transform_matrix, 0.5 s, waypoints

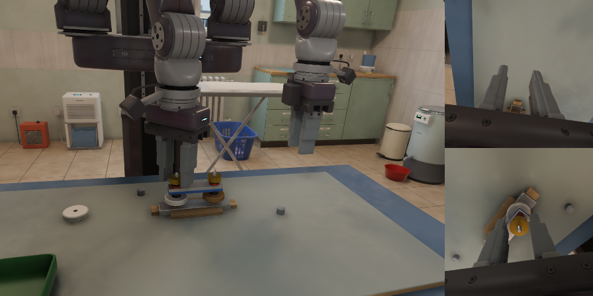R 472 -10 80, 0 -1 -100, -66 -75 1, 33. L 451 233 121, 0 0 -100, 100 -1 0, 33. Base. Camera 952 -72 308, -90 26 -34, 26 96 6
right matrix: 0.755 -0.656 -0.004 0.472 -0.656 -0.755 -0.006 -0.010 0.001 0.007 -1.000 0.080; gripper: 0.033
left matrix: 0.010 1.000 0.004 0.451 1.000 -0.010 -0.003 0.233 -0.003 0.004 -1.000 0.121; gripper: 0.033
base: 0.000 0.000 0.000

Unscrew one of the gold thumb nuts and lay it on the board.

right matrix: -0.349 -0.937 -0.009 0.472 -0.937 0.349 -0.005 -0.010 0.007 0.007 -1.000 0.080
left matrix: 0.010 1.000 0.004 0.452 1.000 -0.010 -0.003 0.232 -0.003 0.004 -1.000 0.121
base: 0.000 -0.001 0.001
